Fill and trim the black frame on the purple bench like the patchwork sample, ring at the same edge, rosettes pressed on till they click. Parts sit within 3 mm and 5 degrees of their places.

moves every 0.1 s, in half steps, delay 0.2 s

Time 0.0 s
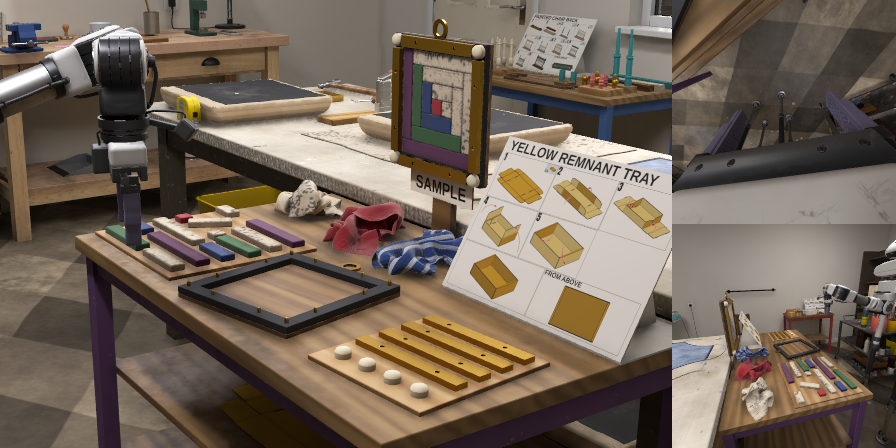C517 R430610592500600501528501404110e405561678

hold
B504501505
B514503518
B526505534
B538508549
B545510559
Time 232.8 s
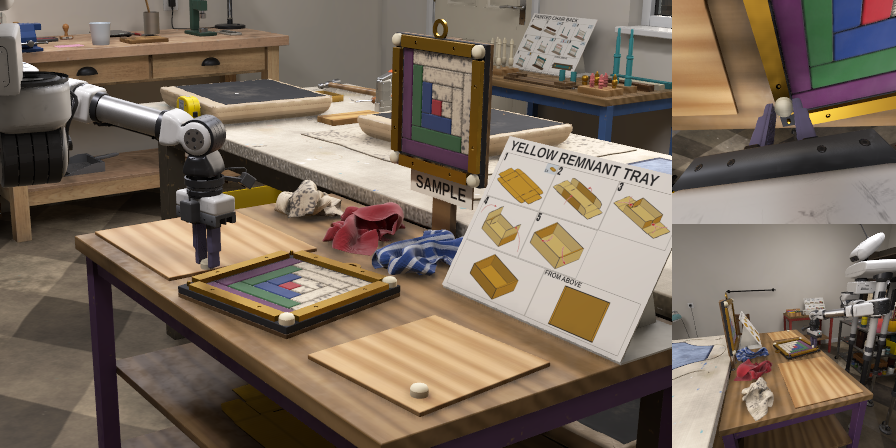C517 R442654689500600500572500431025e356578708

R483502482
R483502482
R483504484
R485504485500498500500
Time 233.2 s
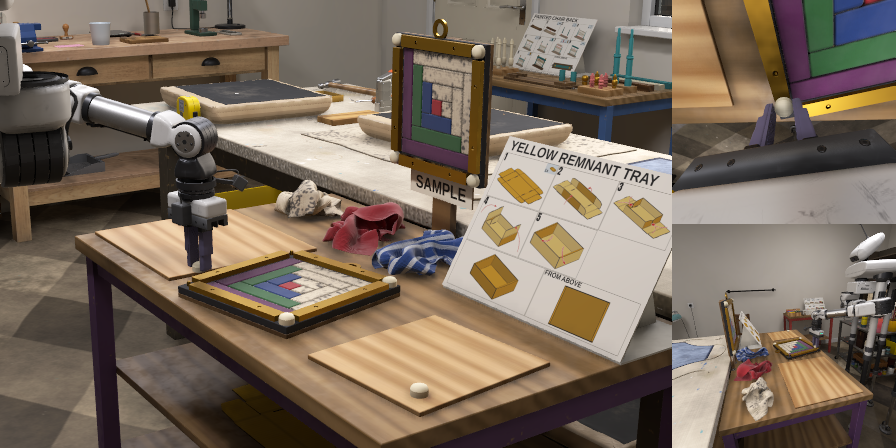C517 R439655685500600500572500431025e353578707

R487504486
R488506489
R492508494
R497508496
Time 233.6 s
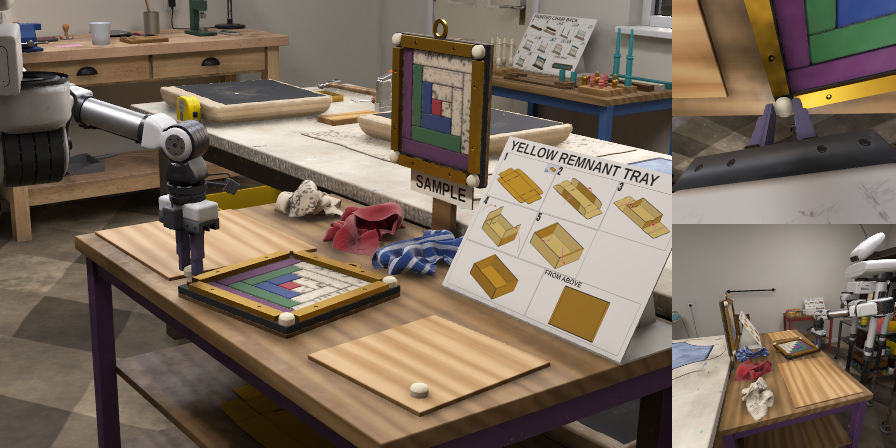C517 R435656682500600500573500432025e351578705

R500508500502500501500
R500506500
R500506500
R500506500
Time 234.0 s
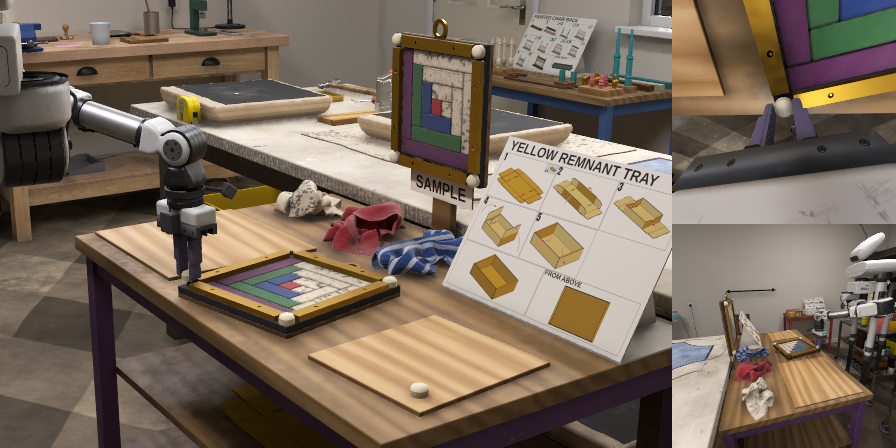C517 R435657682500600501573501432025e350579705

R500506500
R500506500
hold
hold
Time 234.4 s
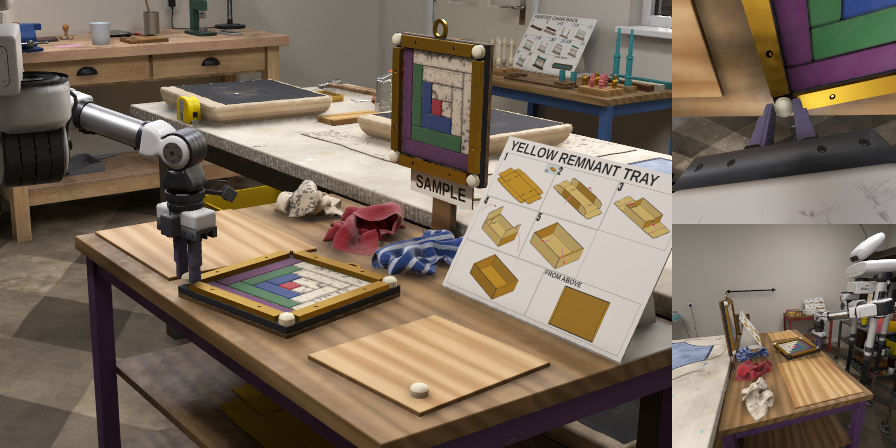C517 R435659681499600501573501432025e351579706

hold
R500500500500500500510
R500500500500500500508
hold
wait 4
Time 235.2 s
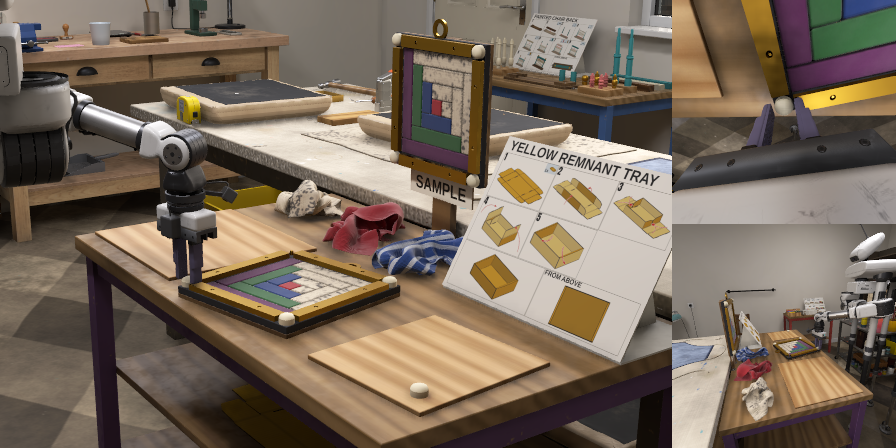C517 R435659681500600501573501432033e351579706

hold
R500492500
R500486500500500500481
R500486500
R500488500
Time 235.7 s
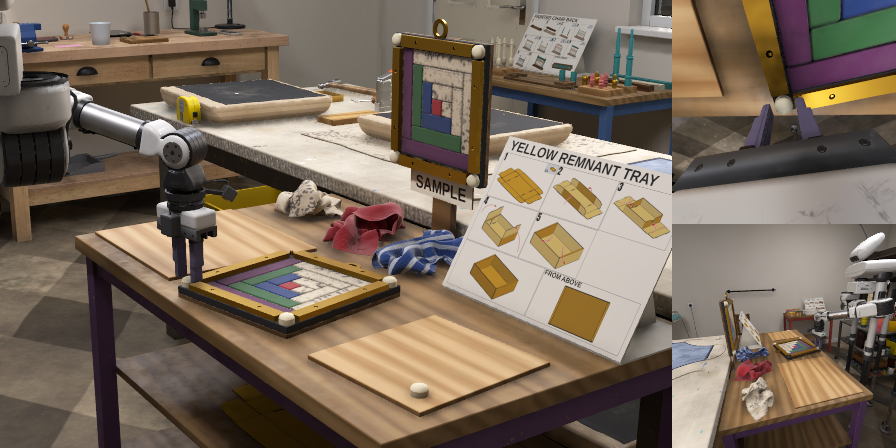C517 R435658681500600501573501432033e351579706

hold
hold
hold
R502500501500500500486
